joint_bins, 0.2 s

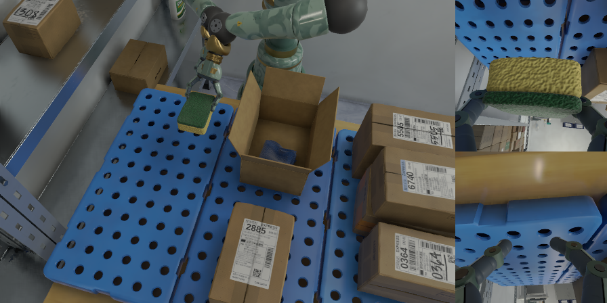R joints 53 15 -81 106 31 -73 -48, 352 97 92, 37 37 -86, -70 71 0, 30, tips 0 -21 97, 0 20 97. L joints 117 58 -127 114 49 -70 14, 462 283 230, 56 36 -74, -58 81 -5, 50, tips 0 32 97, 0 -28 97. Torso joints 385. Camera 689 795 855, -28 -48 -83, -87 50 0

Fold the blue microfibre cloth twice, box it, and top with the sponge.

123 127 126 120 125 136 126 91 128 128 128 128 128 128 119 125 127 124 122 132 133 106 128 128 128 128 128 128 139
